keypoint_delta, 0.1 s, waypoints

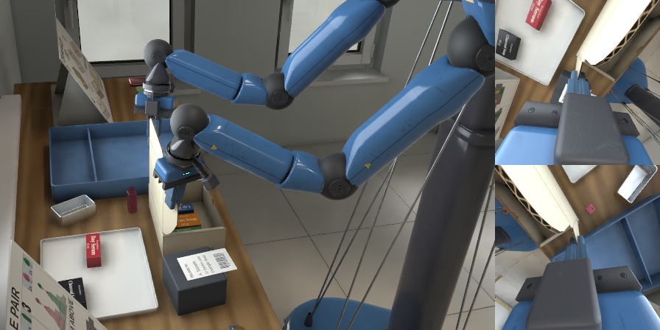R -196 739 1329, -4 97 -25, -100 -2 8, 2. L -117 738 1064, -17 97 19, 79 2 61, 2. Base. Camera 925, 3 51 86, 100 -7 0

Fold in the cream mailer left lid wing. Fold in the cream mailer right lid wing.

R515501497481500498492500504 L511501510484499492497500492 B500500500
